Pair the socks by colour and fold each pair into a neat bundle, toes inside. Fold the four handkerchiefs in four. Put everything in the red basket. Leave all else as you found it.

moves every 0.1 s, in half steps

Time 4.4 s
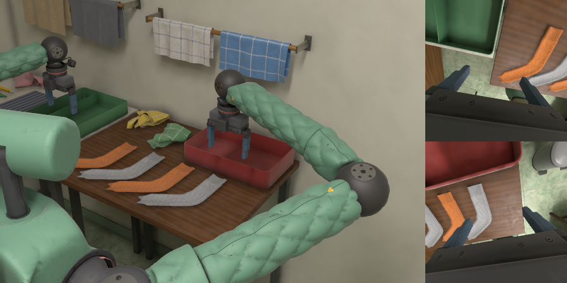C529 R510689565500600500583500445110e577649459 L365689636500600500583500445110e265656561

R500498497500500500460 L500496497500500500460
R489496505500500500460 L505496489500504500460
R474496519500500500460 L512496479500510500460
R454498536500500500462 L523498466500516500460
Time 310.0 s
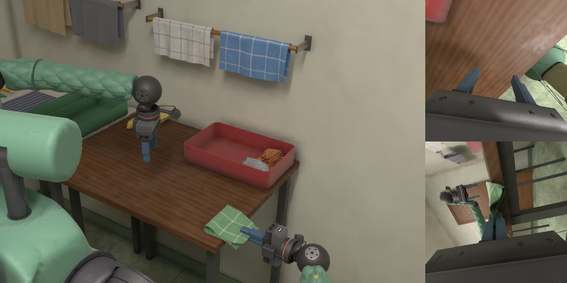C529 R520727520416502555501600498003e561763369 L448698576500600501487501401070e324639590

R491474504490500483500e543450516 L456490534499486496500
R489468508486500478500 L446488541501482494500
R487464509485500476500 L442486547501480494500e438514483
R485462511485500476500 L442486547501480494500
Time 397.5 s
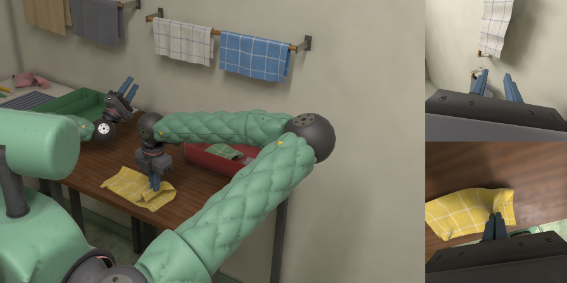C529 R454721559500600500579500439002e553634486 L426670659543442569531582549035e286672579

R501526494
R501524494
R500518497
R500512497
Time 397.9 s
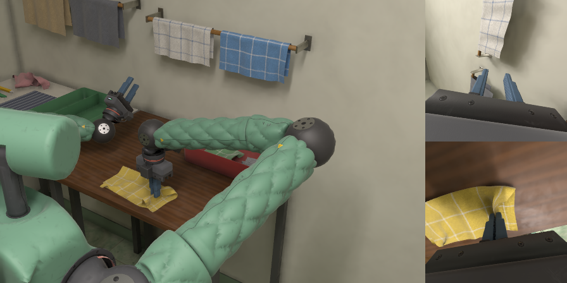C529 R454726559499600500579500439002e553637487 L426670659543442569531582549035e286672579

R500504497
hold
hold
R504498495500500500540
R507498493500500500540
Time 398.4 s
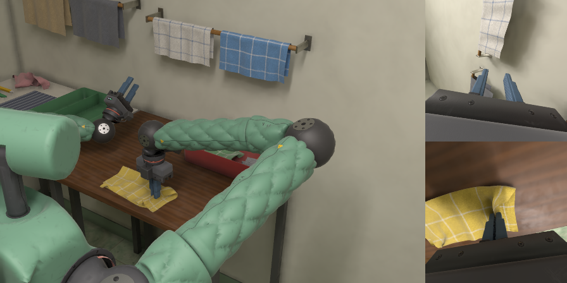C529 R454727559500600500579500439002e553637487 L426670659543442569531582549035e286672579

R510498490500500500540
R509496489500500500532
R509496489
R509496491
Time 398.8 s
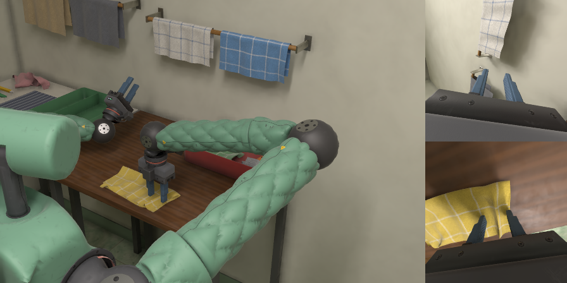C529 R456727557500600500579500439044e555637485 L426670659543442569531582549035e286672579

R510498493
R509498491
hold
hold
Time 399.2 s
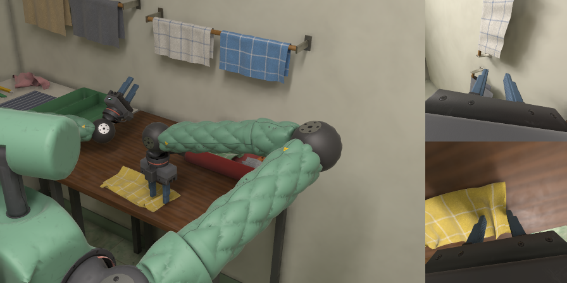C529 R458727556500600500579500439044e556638484 L426670659543442569531582549035e286672579

hold
hold
R502500499
R502502499
R500504497
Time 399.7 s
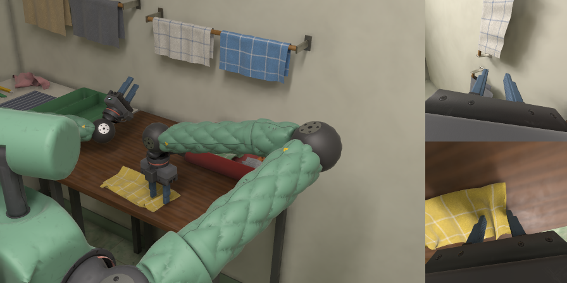C529 R458727556500600500579500439044e556638484 L426670659543442569531582549035e286672579

R500504497
R500504497
R500504497
R500506497
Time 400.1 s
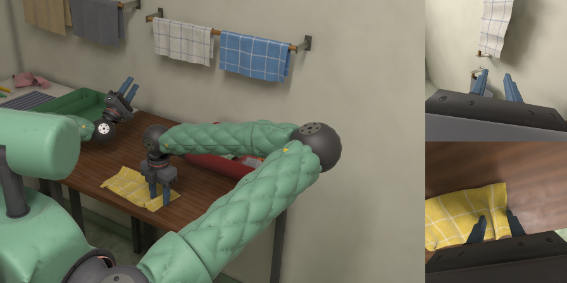C529 R458729556500600500579500439044e556639484 L426670659543442569531582549035e286672579

R500506497
hold
hold
R499506498500498500493
R499504498
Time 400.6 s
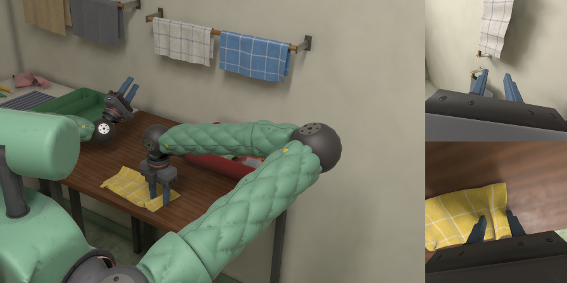C529 R458729556499600500580501440042e556639484 L426670659543442569531582549035e286672579

R497504500
R496504501499500498493
R494504502
R494504502500500500493
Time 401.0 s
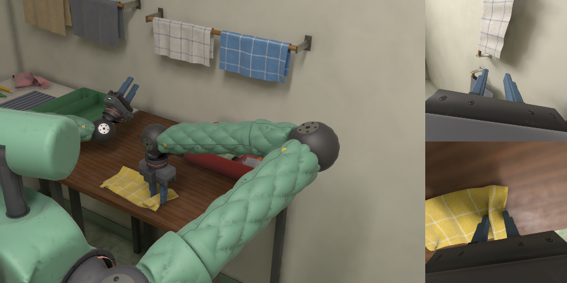C529 R457729557500600500580500440024e555639486 L426670659543442569531582549035e286672579

R492504503
R494504502500500500493
R494504502
R496502501500500500493
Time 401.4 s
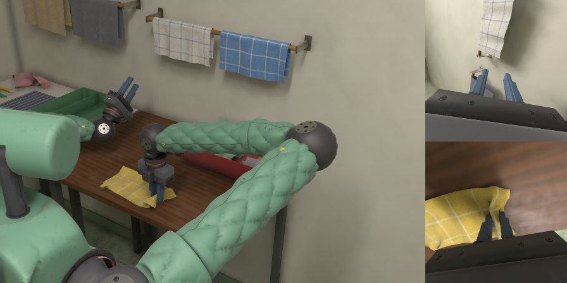C529 R455729558500600500580500440012e554639487 L426670659543442569531582549035e286672579

R496504501
R499504498500500500496
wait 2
R500502497
R500502497500500500496
R500502497500500500504
R499502496500500500504
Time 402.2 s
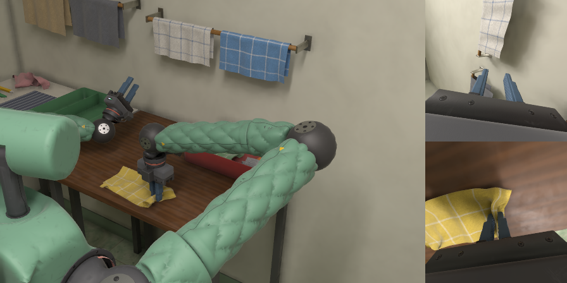C529 R455729558500600500580500440010e554639487 L426670659543442569531582549035e286672579

hold
hold
R500502497500500500504
hold
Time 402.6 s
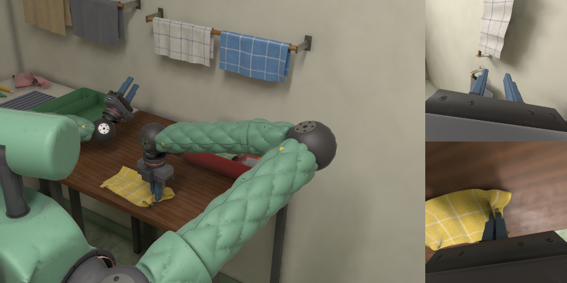C529 R455729558500600500580500440003e554639487 L426670659543442569531582549035e286672579

R499502498500500500504
hold
hold
R499496498
